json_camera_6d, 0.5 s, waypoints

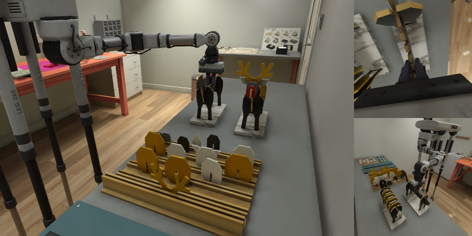R 164 -150 1156, 2 92 40, -92 -14 37, 13. Base. Camera 493, -2 -91 -41
{"arm": {"position": [0.164, -0.150, 1.156], "rotation": [-0.390, 0.375, -0.841, -0.920, -0.136, 0.367], "gripper": 0.013}, "base": [0.000, 0.000, 0.000]}

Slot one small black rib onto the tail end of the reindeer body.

{"arm": {"position": [0.162, -0.184, 1.132], "rotation": [-0.390, 0.374, -0.841, -0.920, -0.136, 0.367], "gripper": 0.013}, "base": [0.000, 0.000, 0.000]}
